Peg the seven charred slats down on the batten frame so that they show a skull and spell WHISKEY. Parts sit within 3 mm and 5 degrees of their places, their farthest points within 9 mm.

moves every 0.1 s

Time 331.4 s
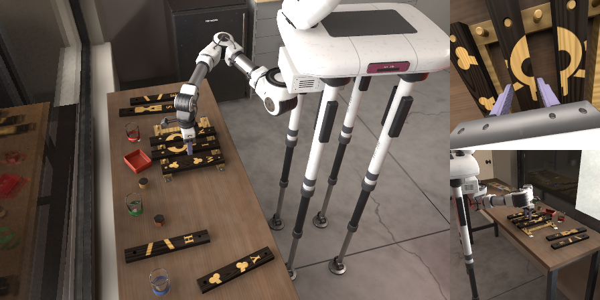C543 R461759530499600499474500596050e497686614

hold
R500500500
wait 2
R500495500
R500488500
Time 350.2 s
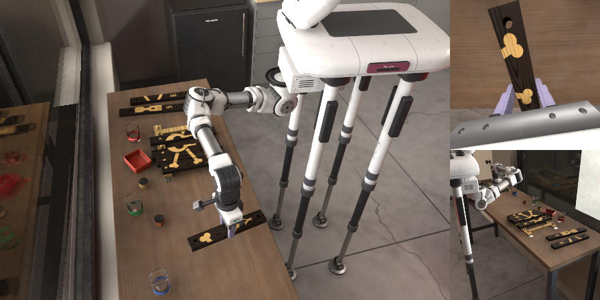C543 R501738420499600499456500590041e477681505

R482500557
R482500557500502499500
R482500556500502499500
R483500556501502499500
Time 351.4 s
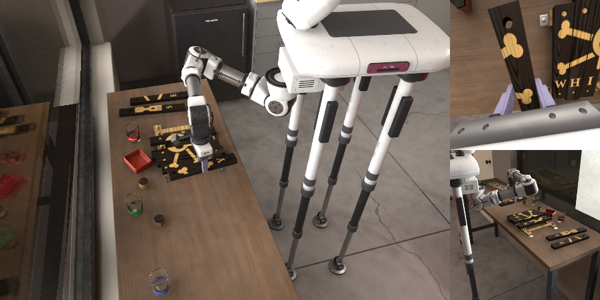C543 R478739488500600500464500593041e472682576

R482500556500502500500
R482500555500502500500
R482500555501502500500
R482500555501502500500
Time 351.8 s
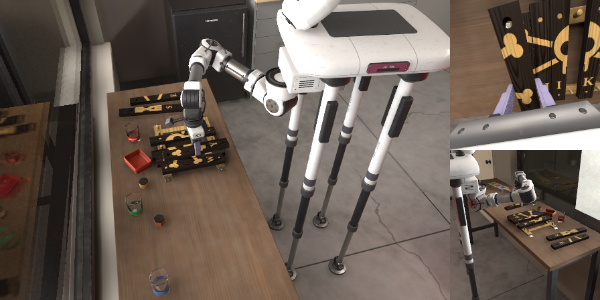C543 R470739511500600500467500594041e483685598

R482500556500502500500
R482500556500502500500e535514540
R482500556500502500500
R482500555501502500500
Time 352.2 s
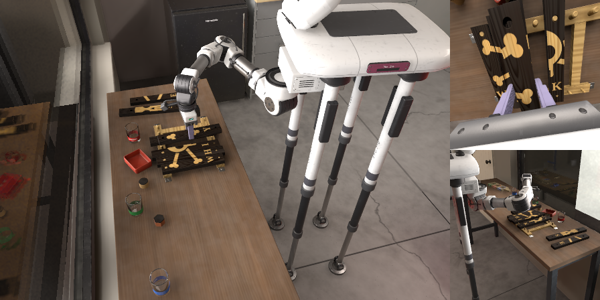C543 R463739533500600499469501595041e497690615

R482500555501502500500
R482500556500502500500
R483501556500502500500
R483502555500502500500
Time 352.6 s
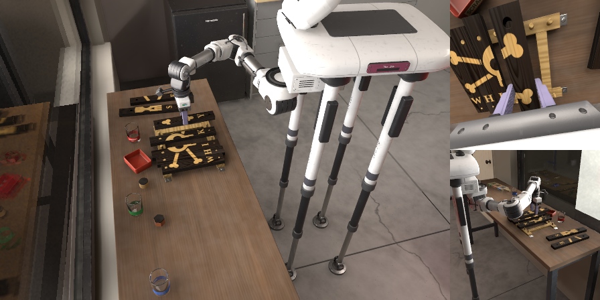C543 R455739556501600500472501596041e511694625

R483508550501502500500
R485514544
R490519530501501500500
R495519517500501500500
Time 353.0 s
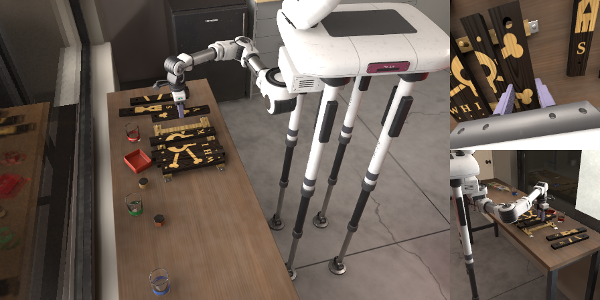C543 R450745572501600500473500596041e518698630

R498514506
R499508502
R500503499
R500501499
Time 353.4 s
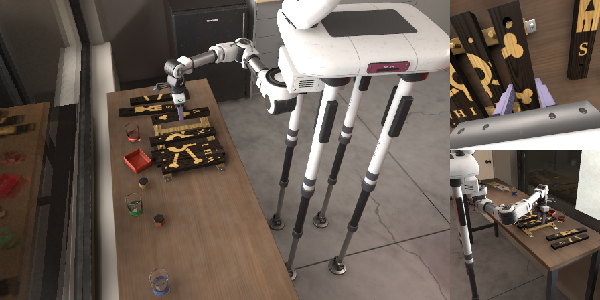C543 R450748573501600500474500597041e519700630

hold
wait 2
R500504500e499506500
R500509500
R500514500501500501500
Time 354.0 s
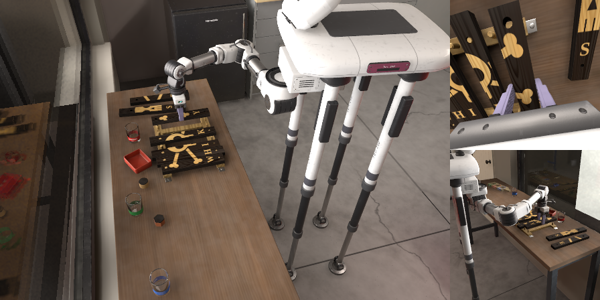C543 R450750573501600500474500597041e519702630

R500516500
R500516499
R500515500
R500514499
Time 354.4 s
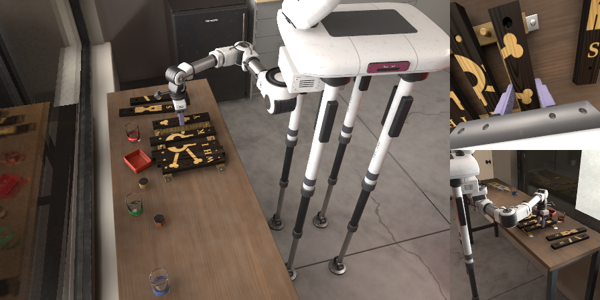C543 R450756573501600501474499596041e519704630

R500516500
R500517499499500500500
R500515499
R500512499
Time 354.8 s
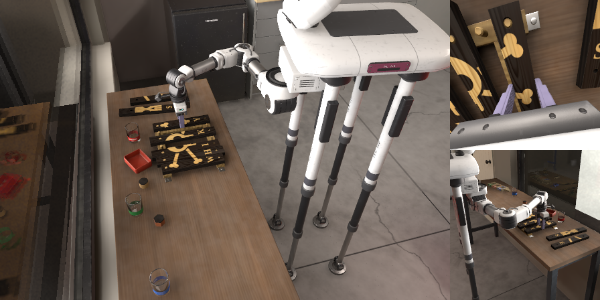C543 R450759573500600501474499596041e519706630

hold
hold
R500506499
R500501499500500500510
R500500499500500500509
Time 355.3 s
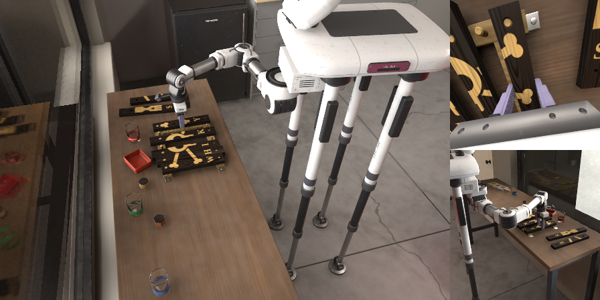C543 R450759573500600501474499597041e519706630

hold
hold
R500500500
hold
hold
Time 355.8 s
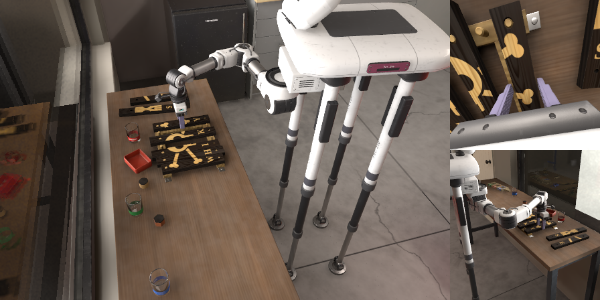C543 R450759573500600501474499596050e519706630

hold
R500494500
R500487501
R498474502
R494466506499500499507
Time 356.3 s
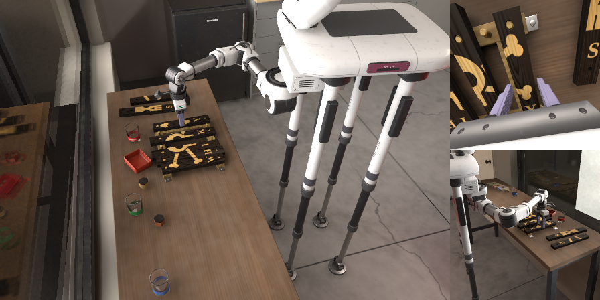C543 R450754573500600501474499597050e519703630

R482464515499502500500
R471470525500503500500
R462481533500504500500
R458492536500504500500
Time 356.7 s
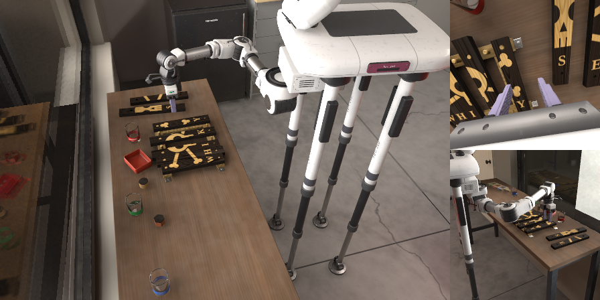C543 R441742580500600500477500597053e516697628

R457499538500504500500
R457503537500504500500
R460509535500504500500
R465515531500503500500
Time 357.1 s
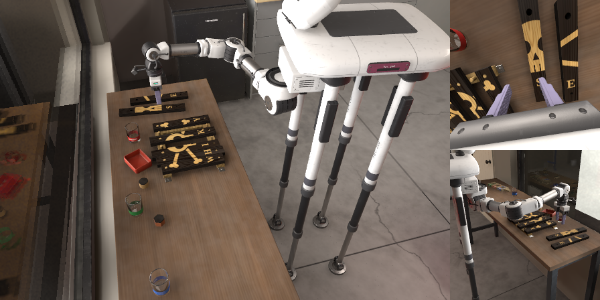C543 R422742596501600499483501599057e507697624

R476518521501502501500
R486519512501501501500
R494515505
R498509502
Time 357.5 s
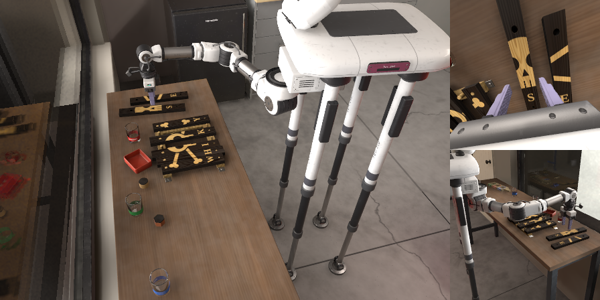C543 R415749602501600499485501599057e503700621

R500504500
hold
hold
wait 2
R500505500
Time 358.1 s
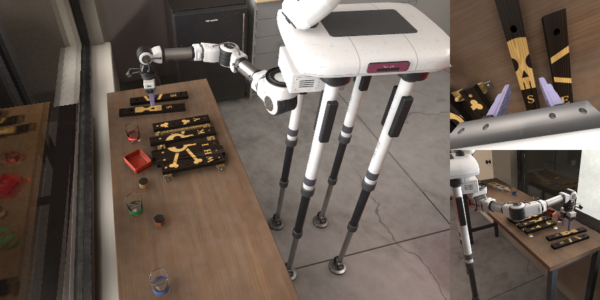C543 R415750602500600500485500599057e503701622

R500512501
R500522501500501500500e500515501
R500528501
R500526500
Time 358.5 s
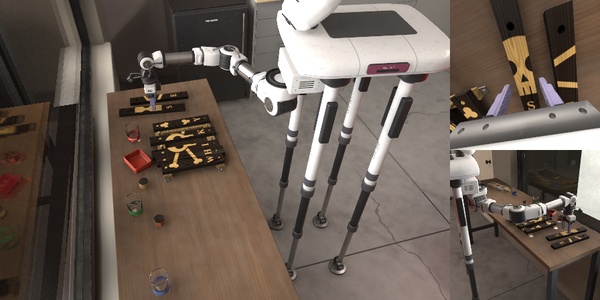C543 R415756602500600500485500599057e503706622

R500517500
R501509500
R500503500
hold
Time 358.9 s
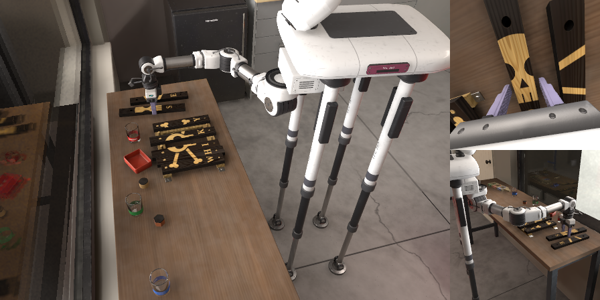C543 R415762603500600500485500599057e503708622

R500500500500500501469
R500500500
hold
hold
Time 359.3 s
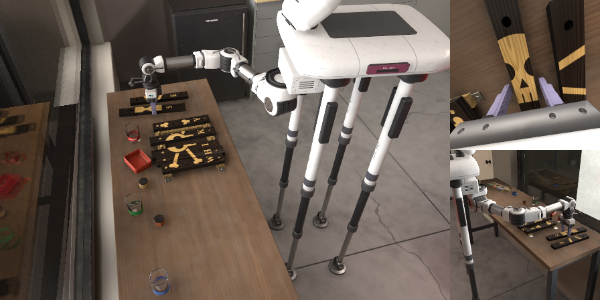C543 R415762603500600500485500599057e504708622

hold
hold
hold
hold
R500494500
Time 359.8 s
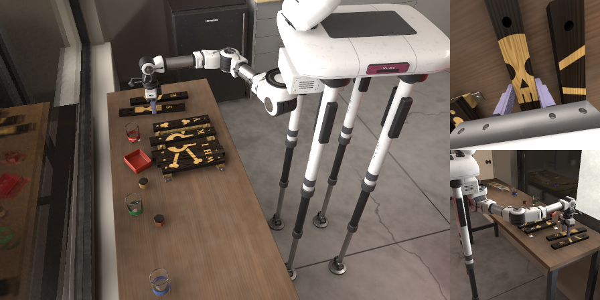C543 R415762603500600500485500599041e504708622

R500486500
R500473500
R501462498
R507455490501499500500
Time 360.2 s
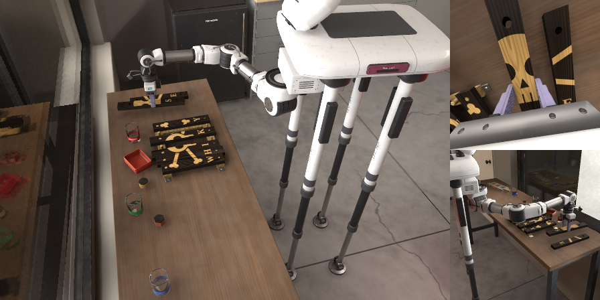C543 R415750602499600500485500599041e504703622

R514456480
R523468468501498500500
R529481459501498499500
R532492454501498499500
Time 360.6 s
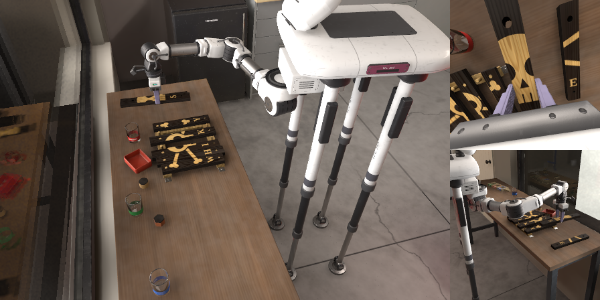C543 R425739588499600502483498599041e507695623

R533498452501497499500
R533500453501497500500
R533500453e500501500
R533500452500498500500e497500498
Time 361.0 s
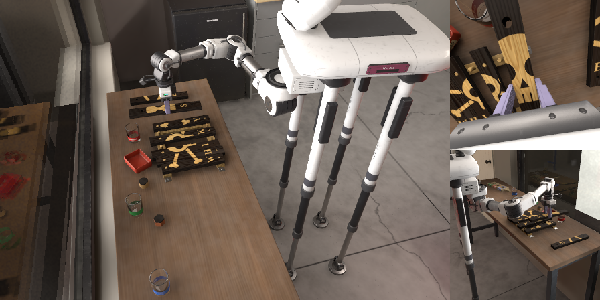C543 R438739569499600503480496598041e509694624

R533501452501497499500
R533500452501497500500
R532502453501498500500
R530508456501498500500
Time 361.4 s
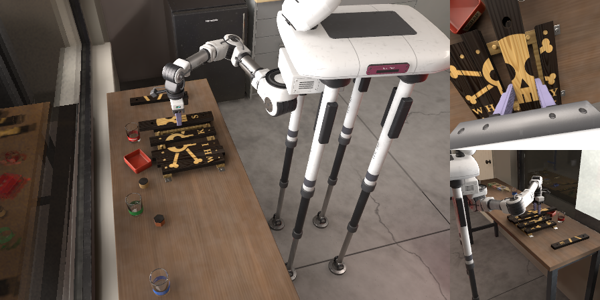C543 R450739553498600505477495597041e506692622

R526514462501498499500
R518518474
R510518486499499500500
R504514495
